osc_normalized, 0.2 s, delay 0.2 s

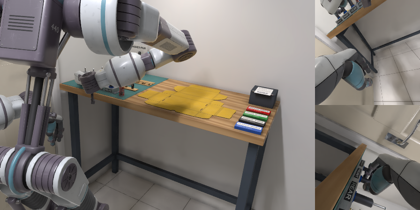R 602 118 912, 98 -12 -13, 13 99 6, 14, tips 21 39 153, 34 73 155, 9 74 154. L 274 169 688, 0 0 -100, -100 0 0, 20, tips 22 -38 153, 30 -78 154, 6 -78 154. Base. Camera -753 -479 1333, 92 16 -36, 19 -98 6

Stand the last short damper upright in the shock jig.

[0.000, 0.000, 0.000, 0.000, 0.000, 0.000, 0.72, -0.006, -0.044, 0.006, 0.007, 0.038, 0.008, 0.001, 0.026, 0.008, 0.000, 0.000, 0.000, 0.000, 0.000, 0.000, 0.66, 0.000, 0.000, 0.000, 0.000, 0.000, 0.000, 0.000, 0.000, 0.000, 0.000, 0.000, 0.000]
